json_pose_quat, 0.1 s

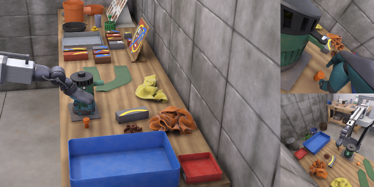R 695 166 77, 0 0 -100, 98 17 0, 23, tips 15 19 122, 15 76 123, 6 36 87, -9 32 78, -18 32 70. Base. Camera 981 -1387 990, -2 89 -46, 100 3 1
{"arm": {"position": [0.695, 0.166, 0.077], "rotation": [0.002, -0.643, -0.766, -0.002], "gripper": 0.023, "thumb": [0.015, 0.019, 0.122], "index": [0.015, 0.076, 0.123], "middle": [0.006, 0.036, 0.087], "ring": [-0.009, 0.032, 0.078], "little": [-0.018, 0.032, 0.070]}, "base": [0.000, 0.000, 0.000]}

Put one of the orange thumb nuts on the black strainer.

{"arm": {"position": [0.695, 0.166, 0.076], "rotation": [0.003, -0.641, -0.768, 0.000], "index": [0.014, 0.076, 0.123], "middle": [0.006, 0.037, 0.087], "ring": [-0.009, 0.031, 0.078], "little": [-0.018, 0.032, 0.071]}}
